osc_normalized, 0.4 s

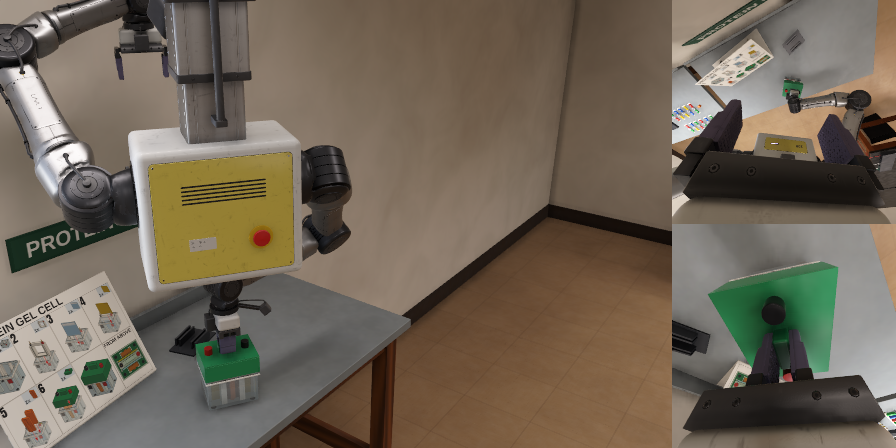R 190 -33 148, 0 0 -100, -100 -4 0, 16. L 460 81 781, 1 0 -100, 0 -100 0, 94. Base. Camera -1255 208 1069, 87 -32 -38, -34 -94 1

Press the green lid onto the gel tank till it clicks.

[0.000, 0.000, -0.027, 0.000, 0.000, 0.000, 1.00, 0.000, 0.000, 0.000, 0.000, 0.000, 0.000, -1.00, 0.000, 0.000, 0.000]
